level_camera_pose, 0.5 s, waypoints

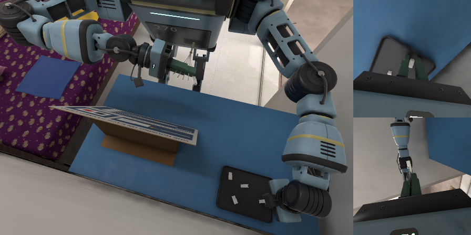R 43 419 351, 95 20 -25, -19 98 6, 1. L 312 680 11, 1 100 -1, 6 -1 -100, 16. Base. Camera 699, 0 90 43, 100 0 0
R511605338595520475481598506001 L578670253501600499506499400016 B500500500

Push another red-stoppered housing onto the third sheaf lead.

R511605338595520475481598506000 L578669253501600499506499400000
